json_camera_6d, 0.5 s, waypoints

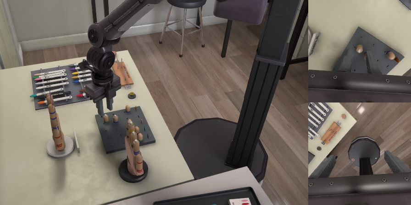R -47 -508 1315, -3 75 66, 37 -60 71, 110. L -167 22 1147, -3 75 66, 69 -46 56, 28. Base. Camera 1626, 3 -75 -66
{"right": {"position": [-0.047, -0.508, 1.315], "rotation": [-0.928, -0.265, 0.263, 0.372, -0.603, 0.706], "gripper": 0.110}, "left": {"position": [-0.167, 0.022, 1.147], "rotation": [-0.718, -0.477, 0.506, 0.695, -0.457, 0.556], "gripper": 0.028}, "base": [0.000, 0.000, 0.000]}

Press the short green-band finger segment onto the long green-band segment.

{"right": {"position": [-0.048, -0.508, 1.315], "rotation": [-0.928, -0.266, 0.262, 0.372, -0.603, 0.706], "gripper": 0.110}, "left": {"position": [-0.168, 0.051, 1.171], "rotation": [-0.718, -0.477, 0.507, 0.695, -0.457, 0.555], "gripper": 0.028}, "base": [0.000, 0.000, 0.000]}
